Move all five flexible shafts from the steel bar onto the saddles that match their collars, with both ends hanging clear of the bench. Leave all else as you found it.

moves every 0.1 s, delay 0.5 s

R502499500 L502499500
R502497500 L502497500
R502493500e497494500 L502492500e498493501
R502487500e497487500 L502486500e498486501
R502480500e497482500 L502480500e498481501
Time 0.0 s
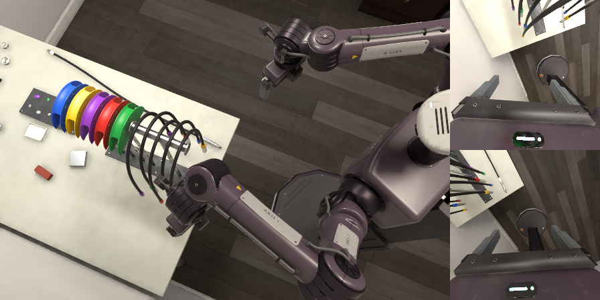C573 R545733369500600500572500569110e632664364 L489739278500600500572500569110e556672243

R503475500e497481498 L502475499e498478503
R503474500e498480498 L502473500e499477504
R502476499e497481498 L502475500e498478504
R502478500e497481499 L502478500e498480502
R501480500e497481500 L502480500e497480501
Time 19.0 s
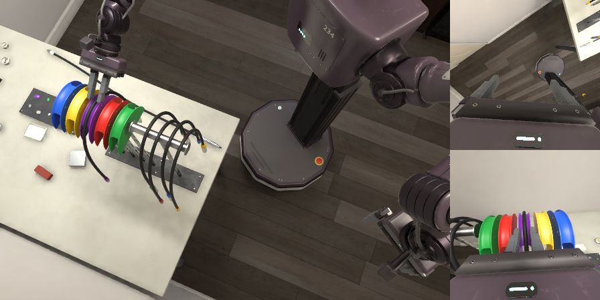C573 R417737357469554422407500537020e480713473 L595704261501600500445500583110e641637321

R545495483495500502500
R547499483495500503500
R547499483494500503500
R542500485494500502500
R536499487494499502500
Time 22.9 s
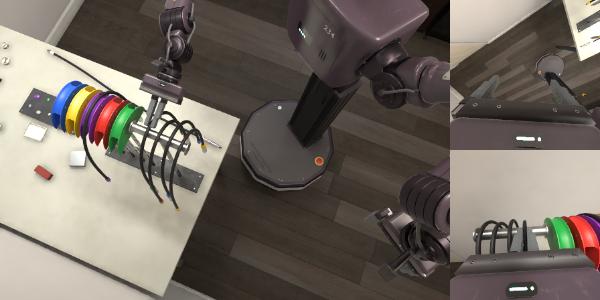C573 R456738338465534413407500537008e484724475 L595704261501600500445500583110e641637321

R495469501
R493469503
R489474505499500500500
R487481506498500500500
R486488507
R485493507498500501500
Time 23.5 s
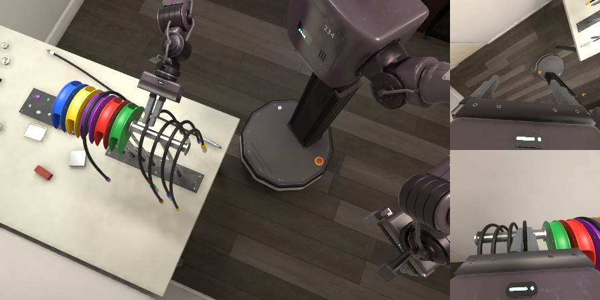C573 R455733338465535413407500537008e483722475 L595704261501600500445500583110e641637321

R485498507
R487502508
R487506508
R488509508498500501500
R489515508
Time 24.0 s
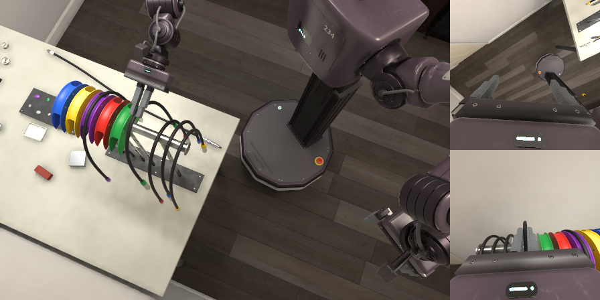C573 R449722340465534412407500537008e482718474 L595704261501600500445500583110e641637321

R491520509
R494521508498500501500
R497519506e504504505
R500513505
R501506504500500500512
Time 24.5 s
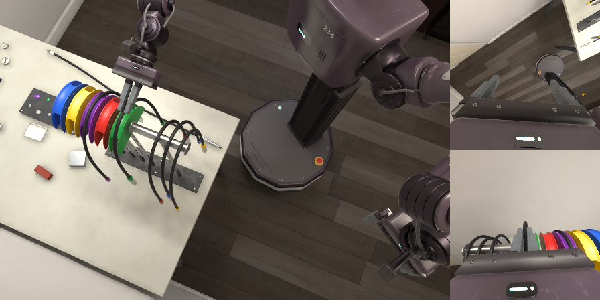C573 R441725343465532412407500537008e483718477 L595704261501600500445500583110e641637321

R502503502
hold
hold
R501499502
R501500502
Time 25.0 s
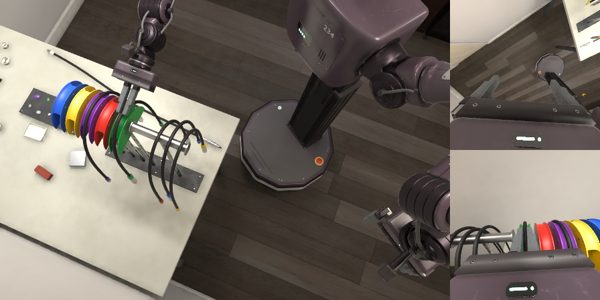C573 R437735347465530411407500537008e485720481 L595704261501600500445500583110e641637321

hold
hold
hold
hold
hold
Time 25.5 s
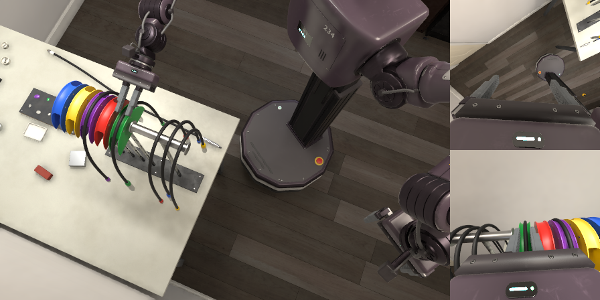C573 R437736347465530411407500537020e485720481 L595704261501600500445500583110e641637321

hold
R501499501
hold
hold
R501500501
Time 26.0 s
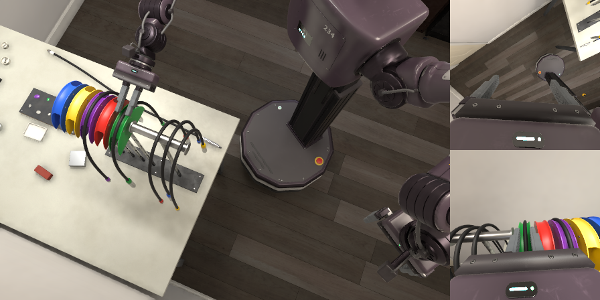C573 R437736347465530411407500537020e486721481 L595704261501600500445500583110e641637321

hold
hold
R501499501
R502496501
R503490502
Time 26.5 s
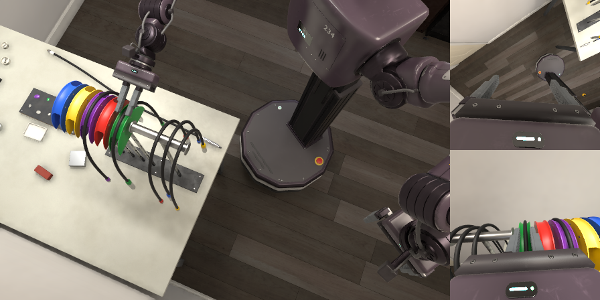C573 R437736347465530411407500537020e485721481 L595704261501600500445500583110e641637321

R509485501
R522484497
R533487491501500499500
R540492486
R541497484502500500500
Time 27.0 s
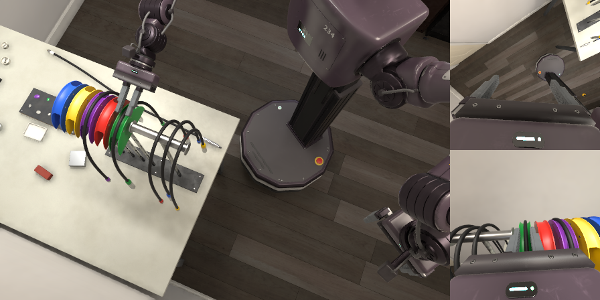C573 R438736347465530411407500537020e485721481 L595704261501600500445500583110e641637321

R537500486
R529499489501500499500e495503487
R519500494501500499500
R511500498501500500500
R506501500
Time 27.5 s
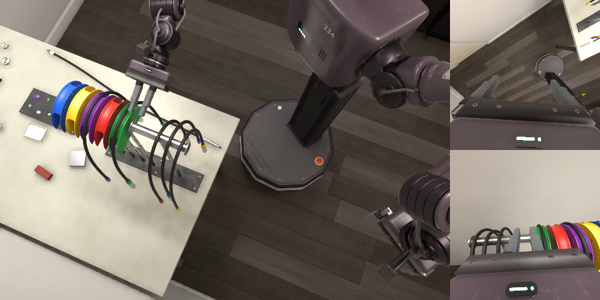C573 R451729343465531412407500537020e485720479 L595704261501600500445500583110e641637321

R503501501
hold
R500500501
hold
hold
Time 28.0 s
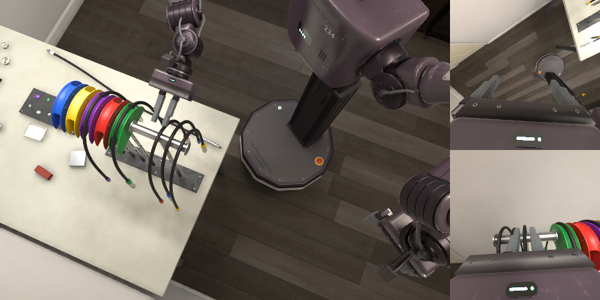C573 R464729337465534413407500537020e483722474 L595704261501600500445500583110e641637321

R499506500
R498513498
R499517498
R499516500
R500511501
